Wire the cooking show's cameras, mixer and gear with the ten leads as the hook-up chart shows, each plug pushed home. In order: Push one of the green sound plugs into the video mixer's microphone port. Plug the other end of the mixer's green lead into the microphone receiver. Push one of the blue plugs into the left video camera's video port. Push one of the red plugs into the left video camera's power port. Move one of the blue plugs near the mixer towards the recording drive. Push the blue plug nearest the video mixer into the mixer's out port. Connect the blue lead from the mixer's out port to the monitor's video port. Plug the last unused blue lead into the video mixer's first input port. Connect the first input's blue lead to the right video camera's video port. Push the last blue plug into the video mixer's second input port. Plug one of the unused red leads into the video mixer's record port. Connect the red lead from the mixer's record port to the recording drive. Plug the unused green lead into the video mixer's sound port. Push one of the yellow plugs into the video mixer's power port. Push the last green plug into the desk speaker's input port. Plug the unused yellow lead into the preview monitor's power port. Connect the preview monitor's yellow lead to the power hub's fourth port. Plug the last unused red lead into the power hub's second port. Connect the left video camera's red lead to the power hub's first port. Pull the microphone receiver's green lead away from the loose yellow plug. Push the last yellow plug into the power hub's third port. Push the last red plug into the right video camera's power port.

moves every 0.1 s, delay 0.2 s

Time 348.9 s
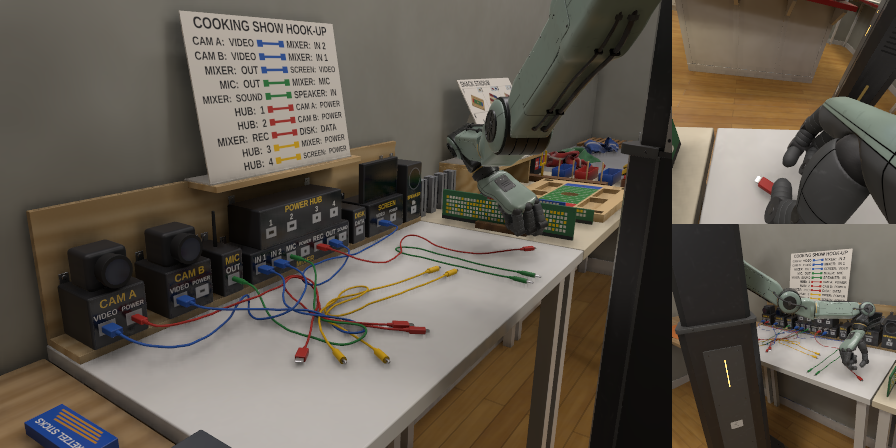C516 R614595565531593519543503410007t523538629i524575630m508553589r486548580e582524497

R500503500
R500509501e500508501
R500514500e500517500
R500514500e500517499
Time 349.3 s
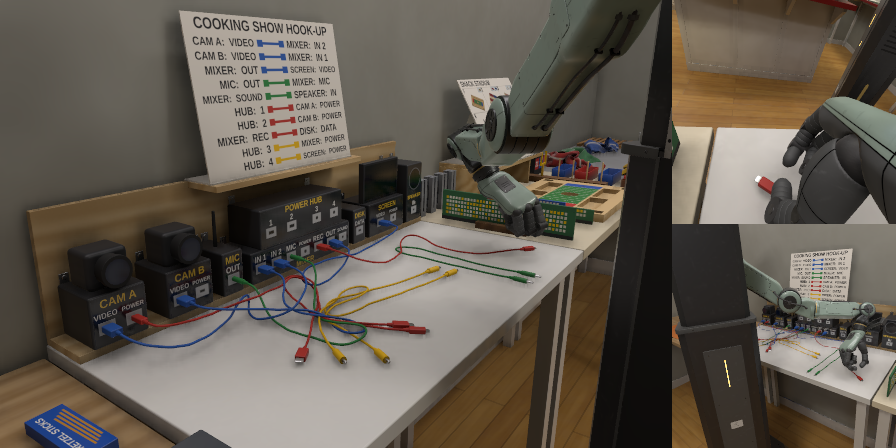C516 R614596565531593519543503410007t523538629i524575630m508553589r486548580e582524497

R500508500e500510500
hold
hold
hold
